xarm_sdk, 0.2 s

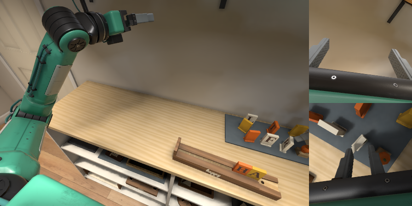R 661 -412 113, 26 22 -94, 65 -76 -1, 27. L 577 258 494, 93 -35 -7, -31 -90 32, 110. Base. Camera 134 29 594, 70 27 -66, 35 -94 0
right.set_servo_cartesian([660.8, -411.8, 112.7, -179.7, -19.9, 40.2])
right.set_gripper_position(210)
left.set_servo_cartesian([577.1, 258.3, 493.9, 102.7, -70.8, 57.5])
left.set_gripper_position(850)
base.move(0.0, 0.0, 0.0)

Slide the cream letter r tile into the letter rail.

right.set_servo_cartesian([658.7, -409.8, 113.5, -179.6, -19.9, 34.2])
left.set_servo_cartesian([577.4, 258.5, 493.7, 102.5, -70.8, 57.7])
